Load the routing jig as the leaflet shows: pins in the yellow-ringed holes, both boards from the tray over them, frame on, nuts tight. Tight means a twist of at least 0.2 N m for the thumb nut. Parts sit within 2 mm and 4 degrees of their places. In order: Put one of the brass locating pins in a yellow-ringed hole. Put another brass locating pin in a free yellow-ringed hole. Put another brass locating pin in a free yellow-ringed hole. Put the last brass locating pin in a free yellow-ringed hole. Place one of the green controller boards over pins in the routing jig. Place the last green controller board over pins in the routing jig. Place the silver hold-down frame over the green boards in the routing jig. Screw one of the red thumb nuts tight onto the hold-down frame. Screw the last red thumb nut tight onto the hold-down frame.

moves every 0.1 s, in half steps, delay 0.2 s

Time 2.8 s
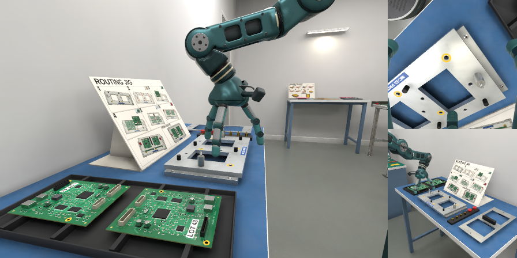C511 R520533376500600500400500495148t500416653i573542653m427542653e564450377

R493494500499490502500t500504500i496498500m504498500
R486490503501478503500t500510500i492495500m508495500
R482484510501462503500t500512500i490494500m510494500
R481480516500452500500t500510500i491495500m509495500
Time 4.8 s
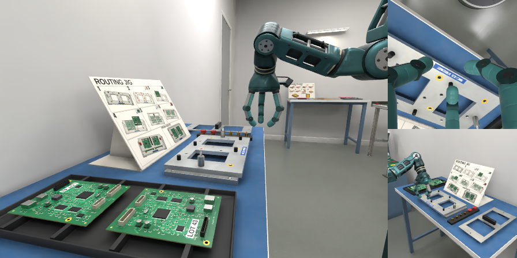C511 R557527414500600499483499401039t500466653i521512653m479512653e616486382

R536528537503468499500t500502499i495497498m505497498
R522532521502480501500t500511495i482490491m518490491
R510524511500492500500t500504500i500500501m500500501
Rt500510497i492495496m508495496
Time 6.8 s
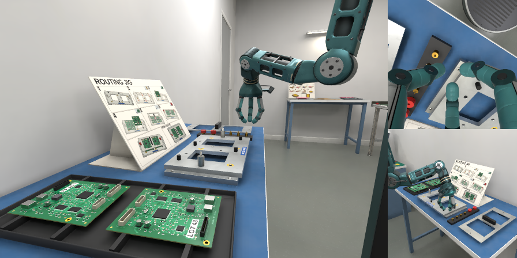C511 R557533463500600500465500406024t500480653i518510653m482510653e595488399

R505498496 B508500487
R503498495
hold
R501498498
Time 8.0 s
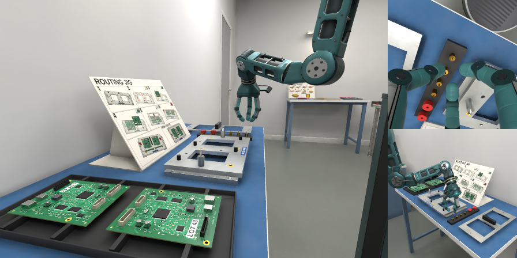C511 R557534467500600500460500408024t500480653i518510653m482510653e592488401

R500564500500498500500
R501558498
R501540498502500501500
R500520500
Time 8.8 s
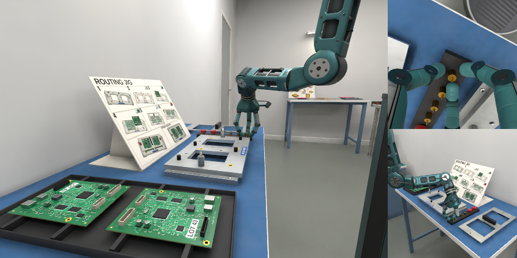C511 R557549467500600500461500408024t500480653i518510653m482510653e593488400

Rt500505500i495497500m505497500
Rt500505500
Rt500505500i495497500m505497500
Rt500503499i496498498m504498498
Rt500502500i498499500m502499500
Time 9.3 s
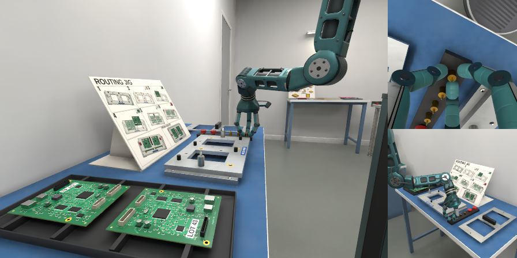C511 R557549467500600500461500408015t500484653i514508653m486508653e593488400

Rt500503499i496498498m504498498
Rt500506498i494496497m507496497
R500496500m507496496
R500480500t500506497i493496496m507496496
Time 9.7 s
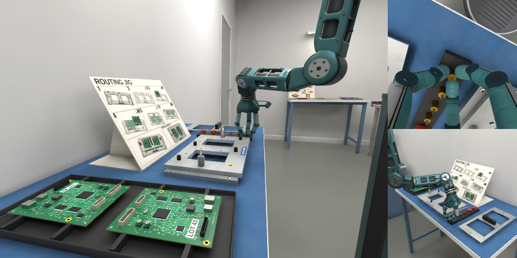C511 R557549467500600500461500408009t500487653i511506652m489507652e593488400

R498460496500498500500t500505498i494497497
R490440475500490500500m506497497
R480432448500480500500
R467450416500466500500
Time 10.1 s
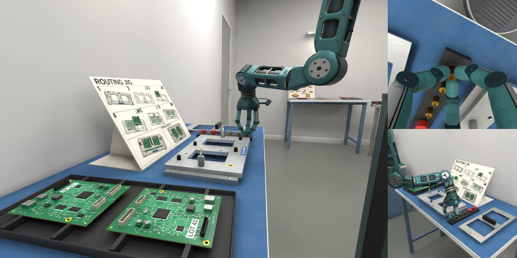C511 R557543467500600500462500408008t500488652i510506652m489506652e593488399

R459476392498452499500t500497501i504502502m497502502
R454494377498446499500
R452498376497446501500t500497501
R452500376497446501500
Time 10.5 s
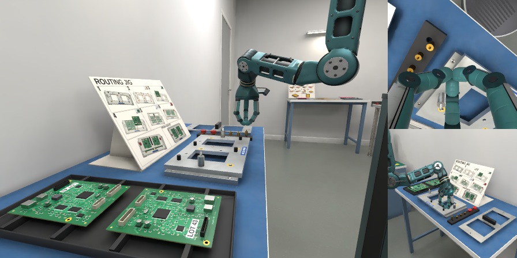C511 R550535448500600501487501401003t500490652i508505651m492505651e602488392

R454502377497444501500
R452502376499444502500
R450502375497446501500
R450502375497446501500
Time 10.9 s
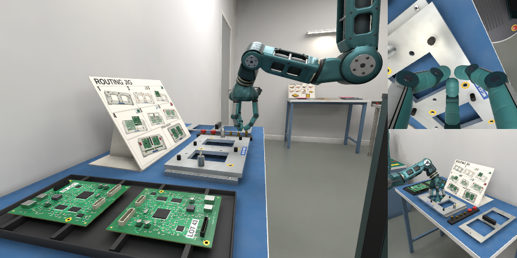C511 R540535423501600501526501403007t500488652i511506652m490506652e609487394

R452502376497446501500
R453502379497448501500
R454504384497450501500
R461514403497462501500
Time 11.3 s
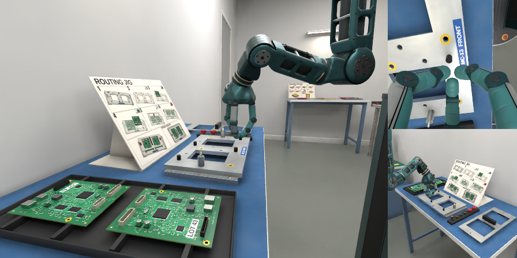C511 R531535398500600501560501420008t500488652i511506652m490506652e603488397

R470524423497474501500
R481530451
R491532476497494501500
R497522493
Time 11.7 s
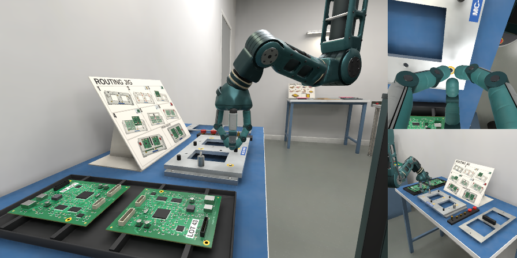C511 R523538379500600501578501437008t500488652i511506652m490506652e596488395

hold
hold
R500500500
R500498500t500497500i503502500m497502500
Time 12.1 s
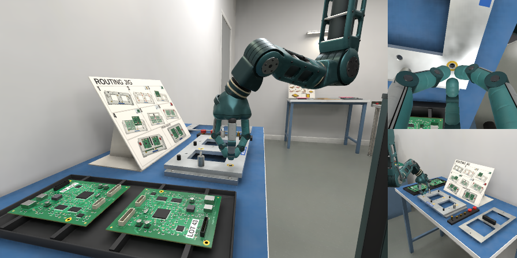C511 R523542378500600500578500438008t500488652i511506652m490506652e596488395

R502486508500502500500t500491500i507504500m492504500
R508472521500504500500t500492500
R521474550500514500500
R532482581500528500500
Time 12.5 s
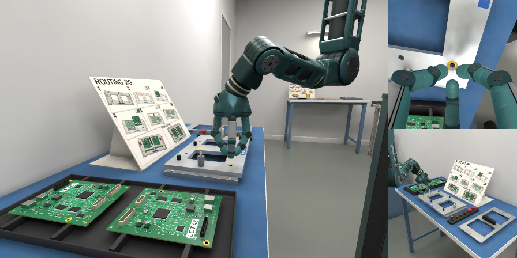C511 R523539380500600500577500437020t500481652i516509652m484509652e597488396

R539492604500542500500
R544496614501550498500
R546500620503554499500
R546500620503556499500
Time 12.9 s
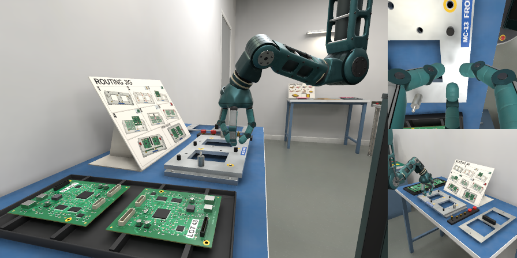C511 R531536399500600499558499419024t500479652i518510652m482510652e605488397

R546500620503556499500
R546500620503556499500
R545500622503556499500
R545500622503556499500
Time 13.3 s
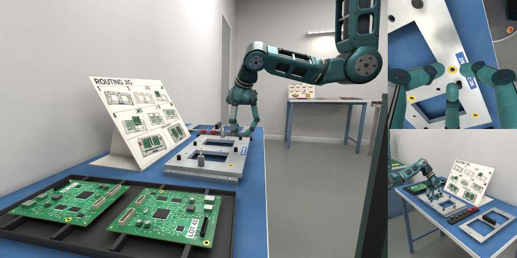C511 R539536421500600499527499404024t500479652i518510652m482510652e609487394

R545500622503556499500
R543500621503554499500
R542504615501550498500
R539510604501542498500
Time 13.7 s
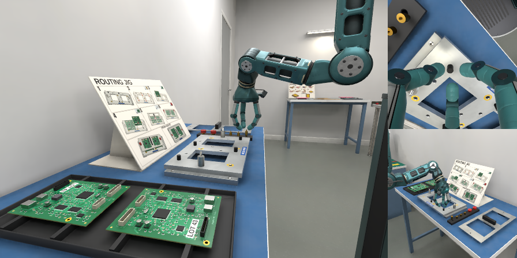C511 R550536449499600499482499402024t500479652i518510652m482510652e600488393

R528528576504526498500
R515542547504510498500
R506544520
R501534506
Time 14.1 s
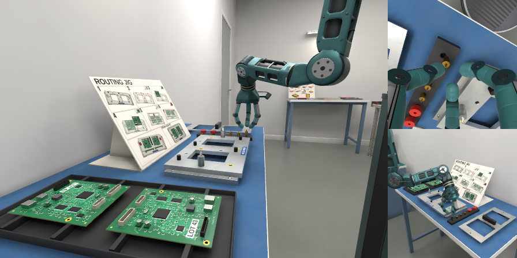C511 R556542465500600499463499407024t500479652i518510652m482510652e593488399

R498520499
hold
hold
hold
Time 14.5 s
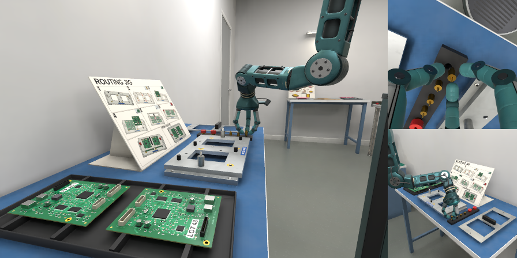C511 R556547466500600500463500407024t500479652i518510652m482510652e593488400

Rt500502500i498499500m502499500
Rt500505500i496498500m504498500
hold
Rt500505500i496498500m504498500
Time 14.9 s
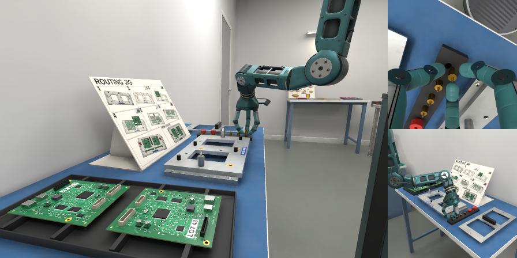C511 R556546466500600500463500407023t500480652i517510652m483510652e593488400

Rt500505500i496498500m504498500
Rt500502500i498499500m502499500
Rt500503499i496497498m505497498
Rt500506497i492495496m509495496
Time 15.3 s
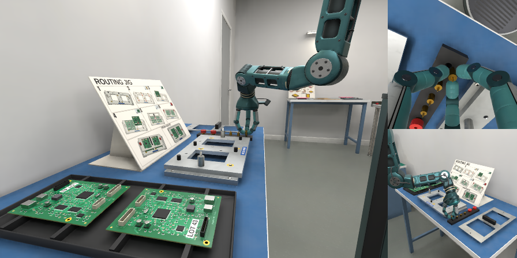C511 R556546466500600500463500407011t500487652i512507652m488507652e593488400

Rt500507497i490494495m510495495
hold
Rt500506497i492495496
hold
hold
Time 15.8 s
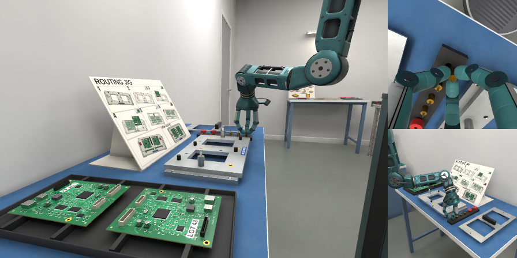C511 R556546466500600500463500407007t500488652i510506652m489506652e593488400

R500480500
R499462494
R489448472500492500500
R479448442500482500500
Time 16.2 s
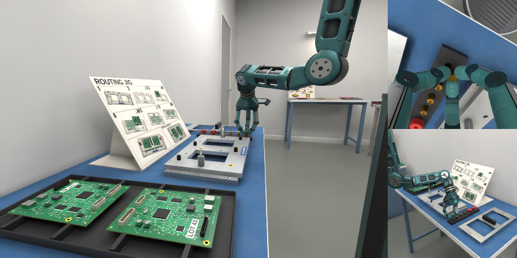C511 R556544466500600500463500407007t500488652i511506652m489506652e593488399

R467462413500466500500
R459482392498454499500
R454496380497446501500
R454500380497446501500
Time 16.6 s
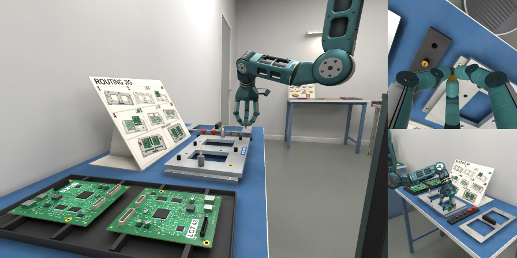C511 R552535455500600501475501403007t500488652i510506652m489506652e597488395

R454502380499446502500
R453502382499446502500
R454502380497446501500
R453502379497446501500
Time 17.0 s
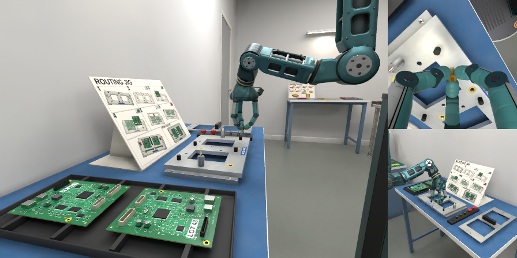C511 R542535428500600501517501402007t500488652i510506652m489506652e608487393

R453500379497446501500
R453502382497446501500
R454502384497448501500
R457506391497452501500
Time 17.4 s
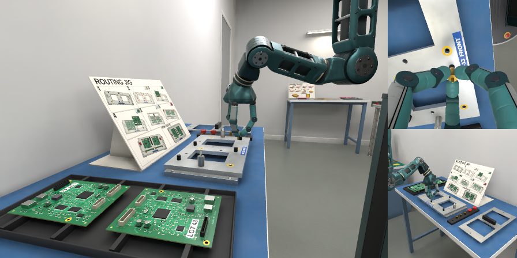C511 R532535403500600501553501415007t500488652i510506652m489506652e605488397

R464514407497464501500
R473524427498476499500
R482530453497488501500
R492532479497496501500
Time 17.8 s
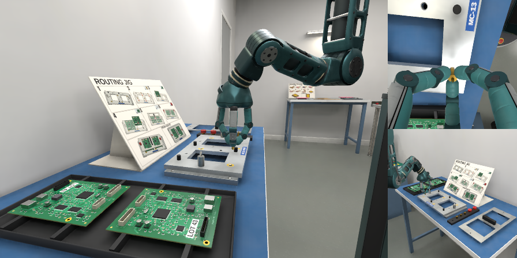C511 R524537382500600501576501435007t500488652i510506652m489506652e597488396

R499522494
hold
hold
hold
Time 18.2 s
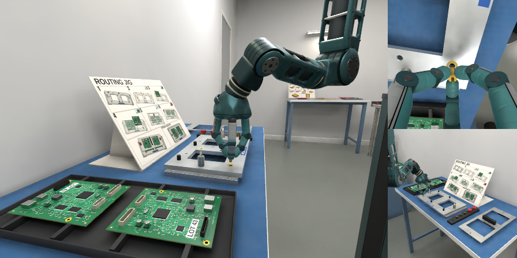C511 R523542378500600500578500437007t500488652i510506652m489506652e596488395

R497504501
R496510502
R499516502
R502518501
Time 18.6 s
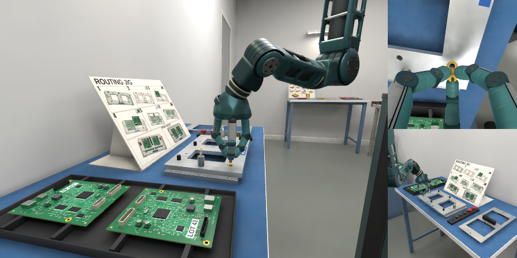C511 R523542378500600500578500437007t500488652i510506652m489506652e596488395

R502518501
R500514500
R500510500
hold
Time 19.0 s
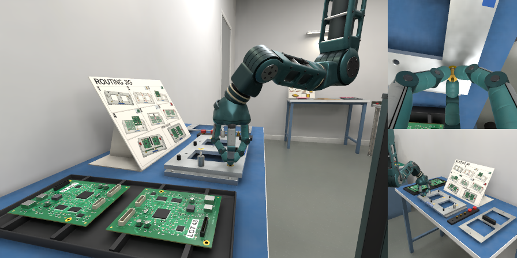C511 R523545378500600500578500437007t500488652i511506652m489506652e596488395

hold
Rt500504498i494496497m506496497
Rt500501499i498499499m502499499
Rt500499500i501500500m499500500
Rt500499500i501501500m499501500
Rt500498500i502501500m498501500
Rt500498500i502501500m498501500
Rt500494500i505503500m495503500
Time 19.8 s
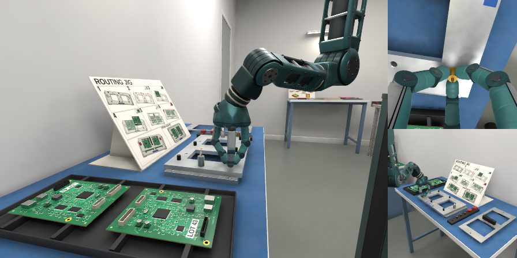C511 R523547378500600500578500437011t500486652i512507652m488507652e596488395

Rt500493500i506503500m494503500
Rt500493501i506504501m495503501
Rt500495501i503502501m498501501
R499496502m499501501
R499482502t500504499i495497498m505497498
